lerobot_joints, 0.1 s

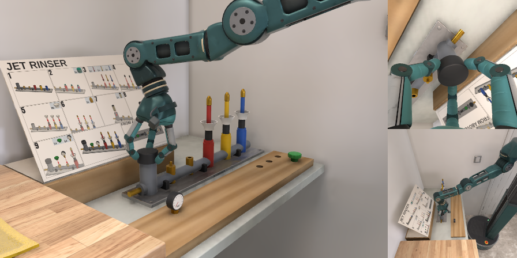R joints -37 61 21 2 -107 5, 530 337 95, 22 13 -97, 82 52 26, 48, tips 0 -32 151, 27 16 151, -29 17 152. Torso joints 730. Base. Camera -283 674 382, 84 -48 -25, -50 -87 0
{"j1.pos": -36.9, "j2.pos": 61.2, "j3.pos": 20.8, "j4.pos": 1.7, "j5.pos": -107.1, "j6.pos": 5.1, "grip.pos": 32, "thumb_x.pos": 0.0, "thumb_y.pos": -31.6, "thumb_z.pos": 151.3, "index_x.pos": 27.2, "index_y.pos": 15.7, "index_z.pos": 151.4, "middle_x.pos": -28.8, "middle_y.pos": 16.6, "middle_z.pos": 151.6, "t1.pos": 729.8, "forward.pos": 0.0, "left.pos": 0.0, "turn_left.pos": 0.0}

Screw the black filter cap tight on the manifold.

{"j1.pos": -36.2, "j2.pos": 57.3, "j3.pos": 29.7, "j4.pos": 14.8, "j5.pos": -107.0, "j6.pos": 37.4, "grip.pos": 22, "thumb_x.pos": 0.0, "thumb_y.pos": -7.6, "thumb_z.pos": 141.2, "index_x.pos": -2.9, "index_y.pos": -1.4, "index_z.pos": 135.3, "middle_x.pos": 2.7, "middle_y.pos": -1.4, "middle_z.pos": 134.6, "t1.pos": 730.0, "forward.pos": 0.1, "left.pos": 0.0, "turn_left.pos": 0.0}
